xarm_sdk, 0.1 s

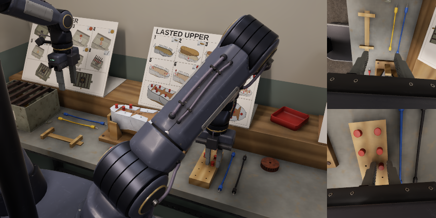R 474 -259 38, 0 0 -100, 1 -100 0, 22. L 485 288 200, 0 0 -100, 100 1 0, 54. Base. Camera -352 -447 689, 80 35 -49, 40 -91 1
right.set_servo_cartesian([473.9, -258.8, 38.0, -179.9, 0.0, 0.6])
right.set_gripper_position(167)
left.set_servo_cartesian([485.1, 288.4, 200.1, -179.9, -0.1, 90.5])
left.set_gripper_position(420)
base.move(0.0, 0.0, 0.0)

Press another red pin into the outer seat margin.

right.set_servo_cartesian([474.0, -258.7, 37.9, -180.0, 0.0, 0.6])
right.set_gripper_position(0)
left.set_servo_cartesian([485.1, 288.4, 200.2, -179.9, -0.1, 90.5])
base.move(0.0, 0.1, 0.0)
